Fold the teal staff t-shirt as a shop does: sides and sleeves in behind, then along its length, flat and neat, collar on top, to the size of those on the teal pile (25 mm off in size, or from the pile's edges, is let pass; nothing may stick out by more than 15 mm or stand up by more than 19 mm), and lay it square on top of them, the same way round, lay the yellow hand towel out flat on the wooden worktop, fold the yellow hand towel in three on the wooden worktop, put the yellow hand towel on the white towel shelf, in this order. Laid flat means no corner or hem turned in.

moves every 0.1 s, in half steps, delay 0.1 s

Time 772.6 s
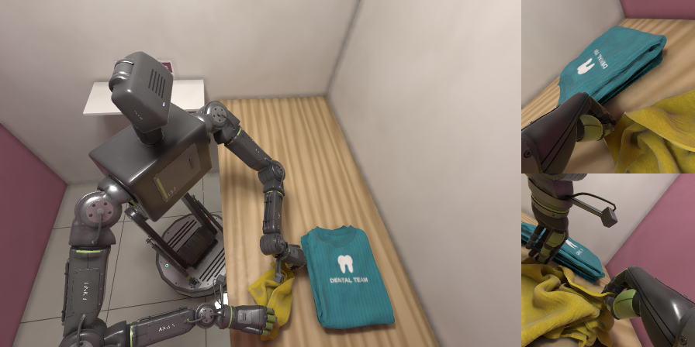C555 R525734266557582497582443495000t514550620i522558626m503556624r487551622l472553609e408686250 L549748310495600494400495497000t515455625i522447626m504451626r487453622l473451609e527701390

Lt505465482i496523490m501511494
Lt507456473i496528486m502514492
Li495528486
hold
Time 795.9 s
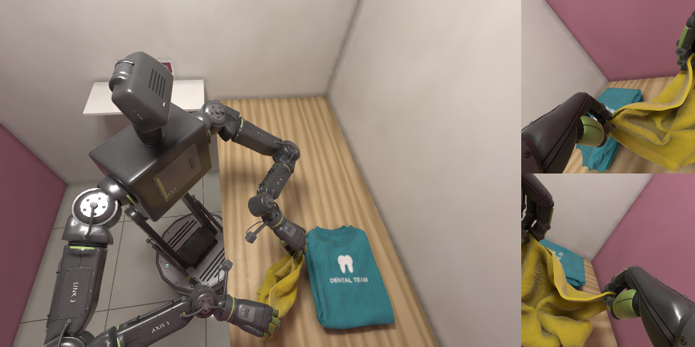C555 R524704265548587492584451477000t514550620i522558626m503556624r487551622l472553609e410665243 L545704311522595480419529550000t518456622i521442626m504446624r488450622l472448609e542684404

R499426498501494502500 L504428502492514488500e515466511
R500428500 L503432501493512490500t504464478e513466505
R497432499 L506434501494508492500e512468499
R497434499499504498500 L504436499494504492500i498527487
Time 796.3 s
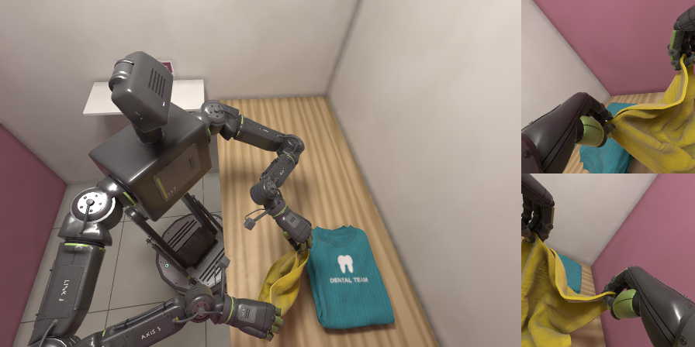C555 R524688264547588494586452480000t514550620i522558626m503556624r487551622l472553609e409656242 L546689311527592472427538556000t518456622i521442626m503447624r488450621l472448609e545677406

R497434499 L504434499492504491500l500501500
R498432501499504498500 L504434499492504491500m502510495
R498432501501504497500 L504436502494504492500
R498434501499504496500e506470501 L504434502494504492500e506486498
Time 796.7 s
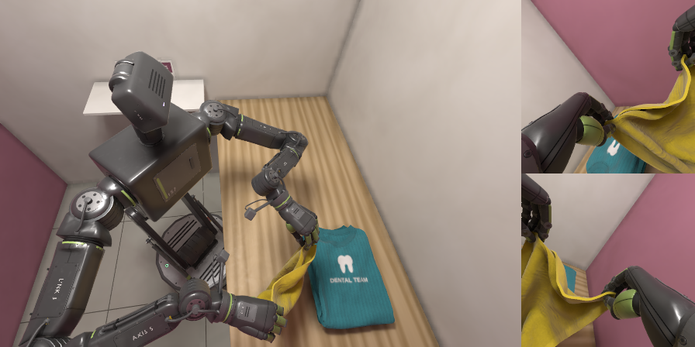C555 R523672263549587492584451477000t514550620i522558626m503556624r487551622l472553609e410651241 L548673310532588466432547556000t518455623i522442626m504447624r488450621l472449609e546672405

R500434500498504497500 L504434502495504493500e509468499
R499434503498504497500 L504434502495502496500e511460498
R499434503 L505434504495502496500e507462493
R499432503499502496500 L505434504e506466491
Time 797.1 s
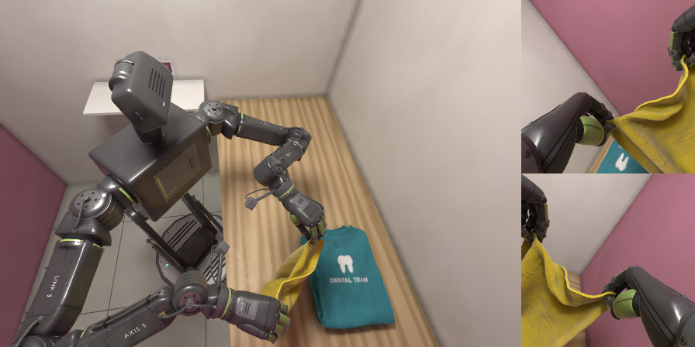C555 R523660263550586490582449475000t514550620i522558626m503556624r487551622l472553609e411644242 L549661310535586463434551556000t518455623i522442626m505447624r488450621l472449609e548665404

R499432503499504496500 L505434504498502497500e504466492
R497434502498504497500 L502432503497504495500
R498434504497502495500 L502434503
R498434504498502494500 L499436503497502495500
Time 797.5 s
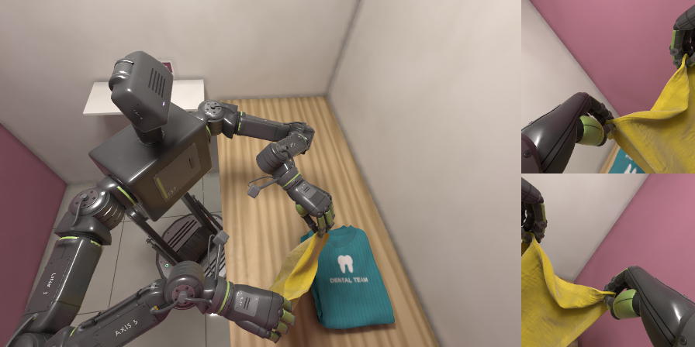C555 R523646263552584488581447474000t514550620i522558626m503556624r487551622l472553609e412639242 L550647310536584460437553556000t518455623i522442626m505447624r488450621l472449609e549657402

R498432504498502494500 L498434504494500495500
R498434504497500492500 L497434507494500495500
R499436506497500492500 L497434507494500495500
R499442506498500494500e506476505 L497442507495500493500
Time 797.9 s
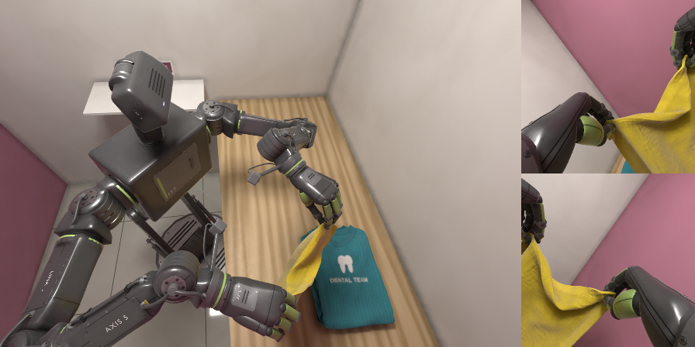C555 R523632264557581487577442475000t514550620i522558626m503556624r487551622l472553609e414634243 L550633311539582457439558555000t518455623i522442626m505447624r488450621l472449609e549650399

R497450507498500494500e503480505 L499450506497500495500
R498462504498500494500e503486505 L499462506496500498500e500478500
R498472504 L496474505496500498500
R498484504 L498486504
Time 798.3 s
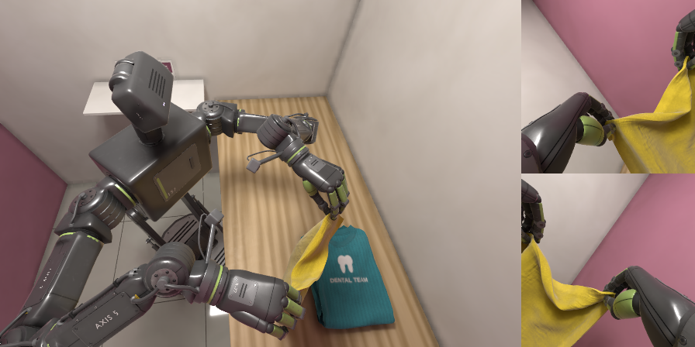C555 R523622264560579486575439476000t514550620i522558626m503556624r487551622l472553609e414630244 L550623311541579455441561553000t518455623i522442626m505447624r488450621l472449609e549645399

hold
hold
hold
hold
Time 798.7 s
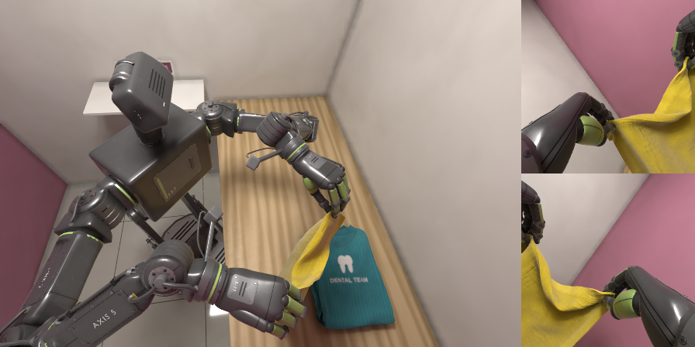C555 R523621264560579486575439476000t514550620i522558626m503556624r487551622l472553609e414630244 L550622311542579455441561553000t518455623i522442626m505447624r488450621l472449609e549645399

hold
hold
hold
hold
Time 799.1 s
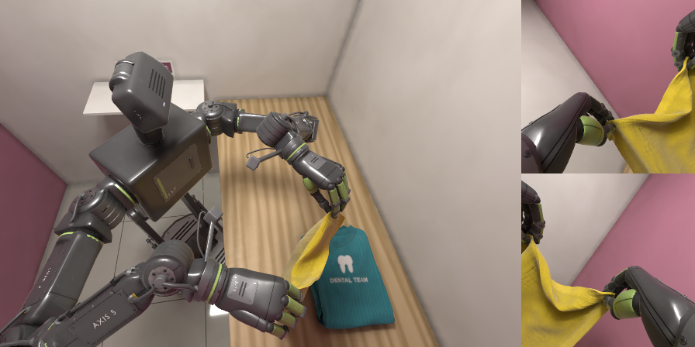C555 R523621264560579486575439476000t514550620i522558626m503556624r487551622l472553609e414630244 L550622311542579455441561553000t518455623i522442626m505447624r488450621l472449609e549645399

hold
hold
hold
hold
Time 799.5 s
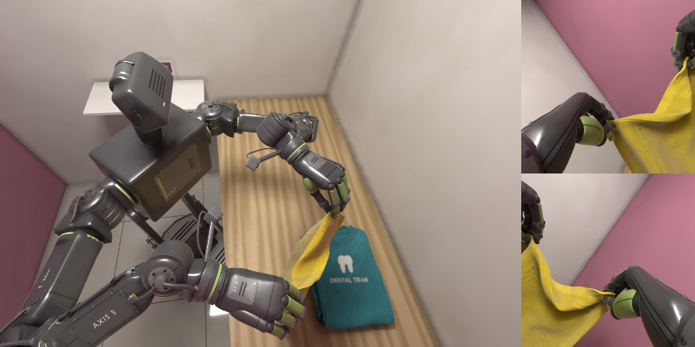C555 R523621264560579486575439476000t514550620i522558626m503556624r487551622l472553609e414630244 L550622311542579455441561553000t518455623i522442626m505447624r488450621l472449609e549645399

hold
hold
hold
hold
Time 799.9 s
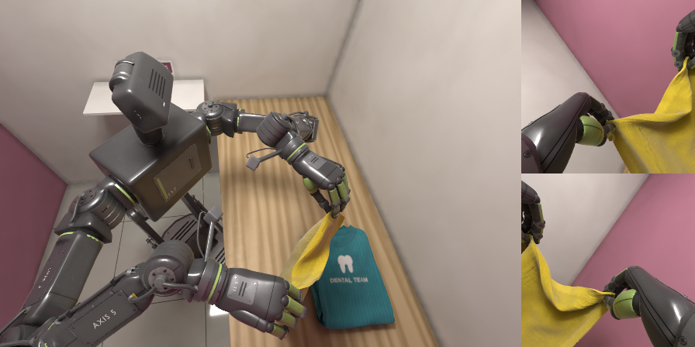C555 R523621264560579486575439476000t514550620i522558626m503556624r487551622l472553609e414630244 L550622311542579455441561553000t518455623i522442626m505447624r488450621l472449609e549645399

hold
hold
hold
hold
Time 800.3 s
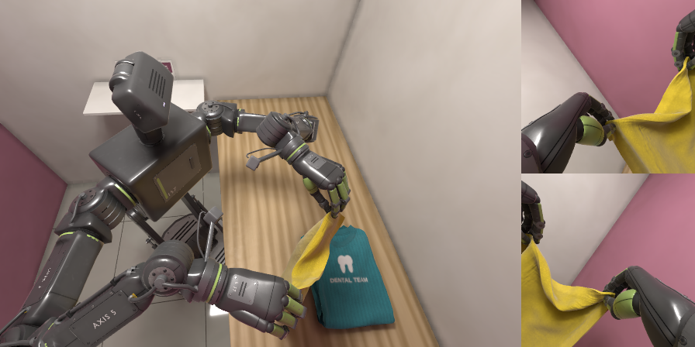C555 R523621264560579486575439476000t514550620i522558626m503556624r487551622l472553609e414630244 L550622311542579455441561553000t518455623i522442626m505447624r488450621l472449609e549645399

hold
hold
hold
hold
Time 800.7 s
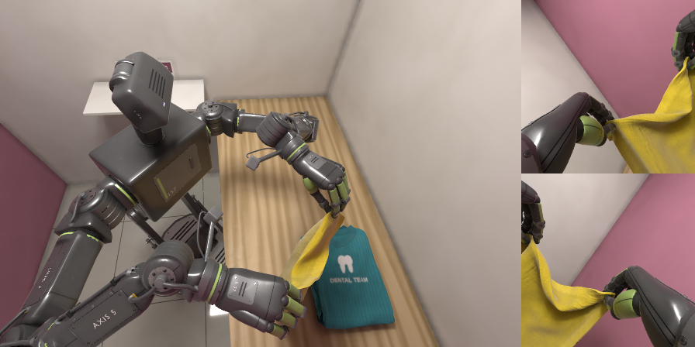C555 R523621264560579486575439476000t514550620i522558626m503556624r487551622l472553609e414630244 L550622311542579455441561553000t518455623i522442626m505447624r488450621l472449609e549645399

hold
hold
hold
hold
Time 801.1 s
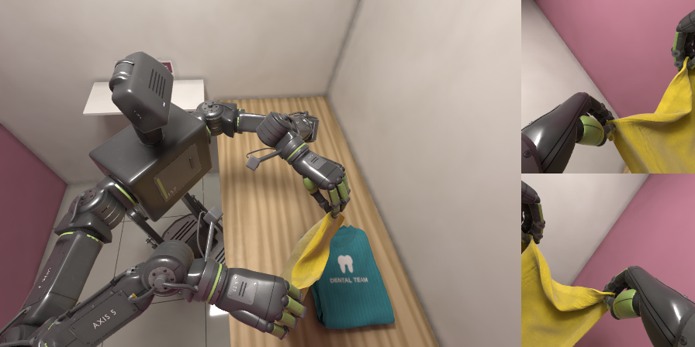C555 R523621264560579486575439476000t514550620i522558626m503556624r487551622l472553609e414630244 L550622311542579455441561553000t518455623i522442626m505447624r488450621l472449609e549645399

hold
hold
hold
hold
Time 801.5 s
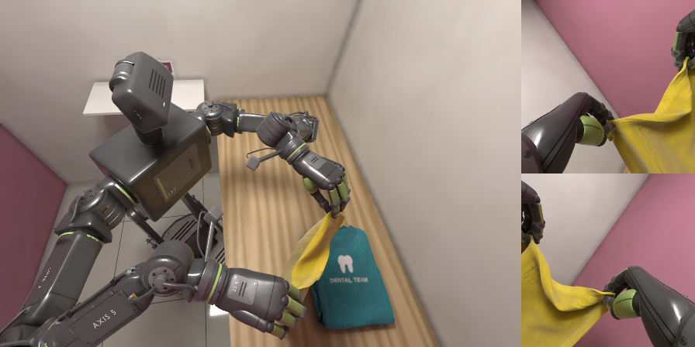C555 R523621264560579486575439476000t514550620i522558626m503556624r487551622l472553609e414630244 L550622311542579455441561553000t518455623i522442626m505447624r488450621l472449609e549645399

hold
hold
hold
hold
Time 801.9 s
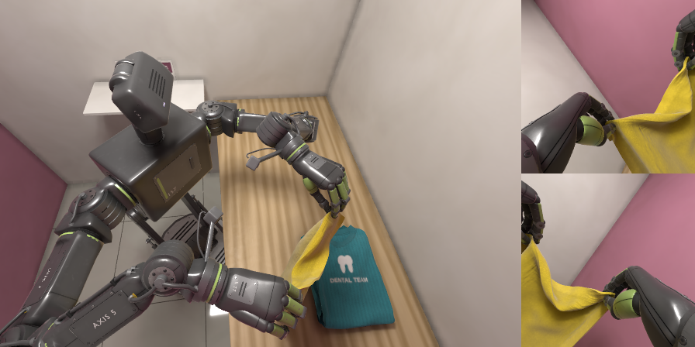C555 R523621264560579486575439476000t514550620i522558626m503556624r487551622l472553609e414630244 L550622311542579455441561553000t518455623i522442626m505447624r488450621l472449609e549645399

hold
hold
hold
hold
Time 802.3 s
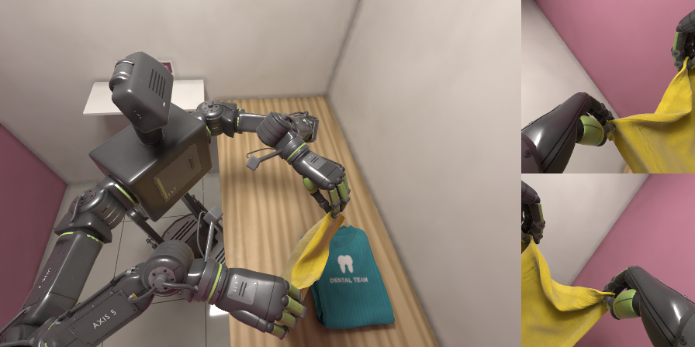C555 R523621264560579486575439476000t514550620i522558626m503556624r487551622l472553609e414630244 L550622311542579455441561553000t518455623i522442626m505447624r488450621l472449609e549645399

hold
hold
hold
hold
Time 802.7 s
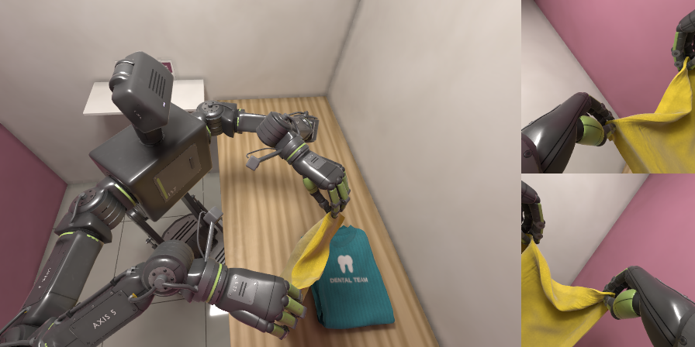C555 R523621264560579486575439476000t514550620i522558626m503556624r487551622l472553609e414630244 L550622311542579455441561553000t518455623i522442626m505447624r488450621l472449609e549645399

hold
hold
hold
hold
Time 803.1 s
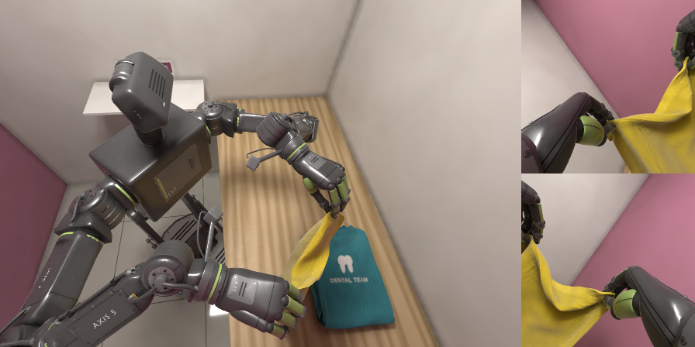C555 R523621264560579486575439476000t514550620i522558626m503556624r487551622l472553609e414630244 L550622311542579455441561553000t518455623i522442626m505447624r488450621l472449609e549645399

hold
hold
hold
B497500503
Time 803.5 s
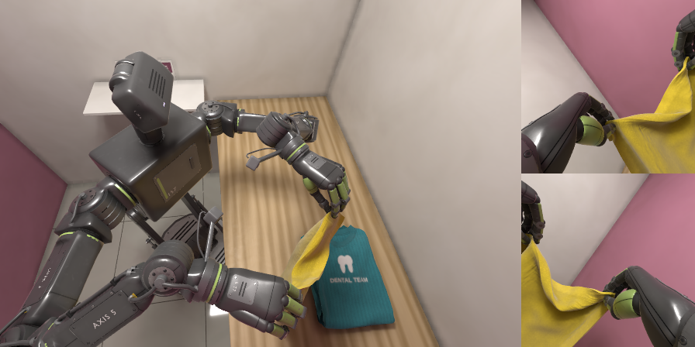C555 R523621264560579486575439476000t514550620i522558626m503556624r487551622l472553609e414630244 L550622311542579455441561553000t518455623i522442626m505447624r488450621l472449609e549645399

B490500509
B480500518
B471500527
B462500535
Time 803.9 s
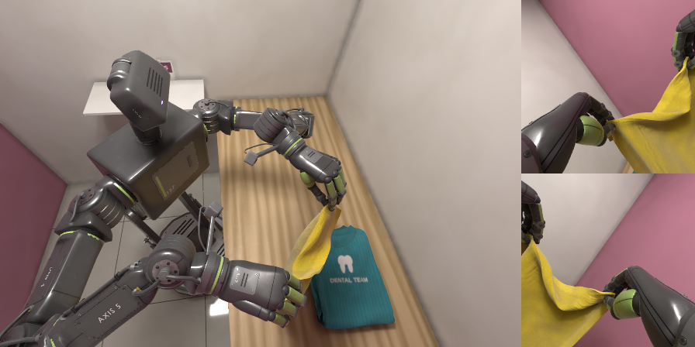C555 R522621276561579490577439480000t514550620i522558626m503556624r487551622l472553609e414630248 L546623324544579458438561549000t518455623i522442626m505447625r488450621l472449609e541645409

B455500541
B448499548
B443498553
B438498558
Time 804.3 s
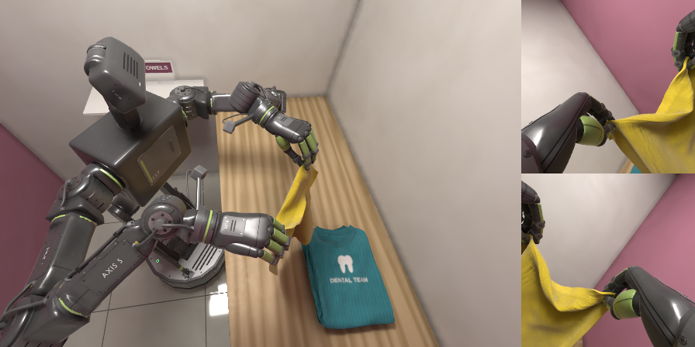C555 R515621304561579499579439492000t514550620i522558626m503556624r487551622l472553609e413630259 L532622355550579464431561539000t518455623i522442626m505447625r488450621l472449609e515645436

B435498561
B432497563
B431497563
B432497563
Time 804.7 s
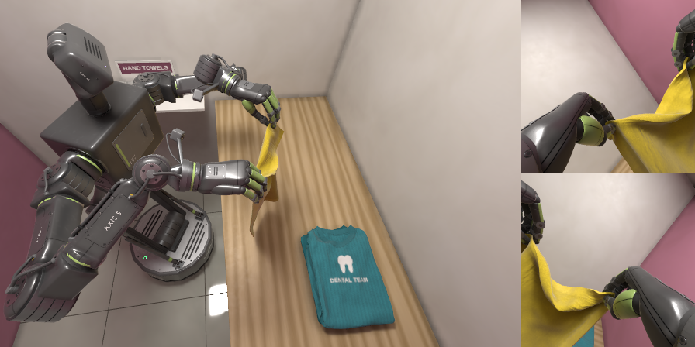C555 R503621333561579509579439506000t514550620i522558626m503556624r487551622l472553609e410630272 L511622386556579473426561527000t518455623i522442626m505446625r488450621l472449609e476645466

Lm500511494 B434498562
B437498559
B441498555
B446498550
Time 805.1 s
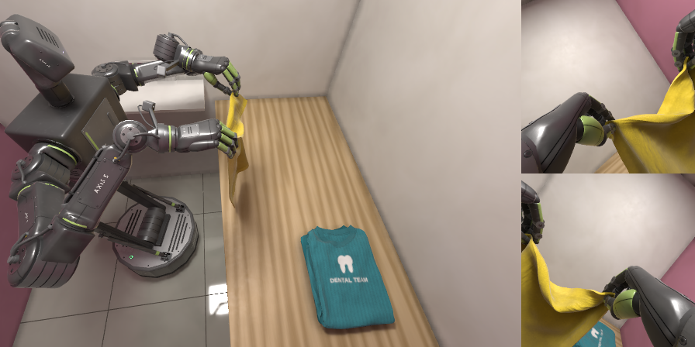C555 R485621361558579520577439520000t514550620i522558626m503556624r487551622l472553609e404630285 L483622415560579484422562513000t518455622i522442626m503447625r488450621l472449609e434645487

B452499545
B459500538
B467500530
B476500522
